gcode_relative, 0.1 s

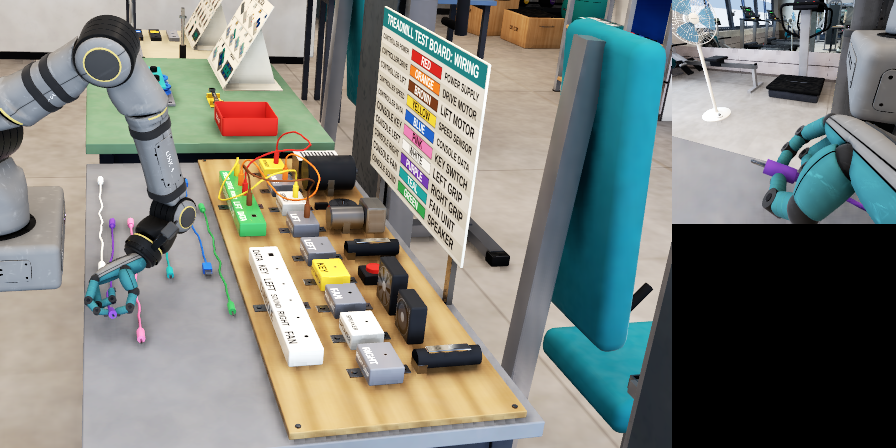R 251 -160 840, -2 -71 -71, -100 3 0, 2, tips 14 28 90, 17 48 92, 6 38 52. Base. Camera 237 -1442 1542, 26 89 -38, 96 -25 7

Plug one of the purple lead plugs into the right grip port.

G91 G1 X0.0 Y0.0 Z0.0 A0.0 B0.0 C0.0 S0.0
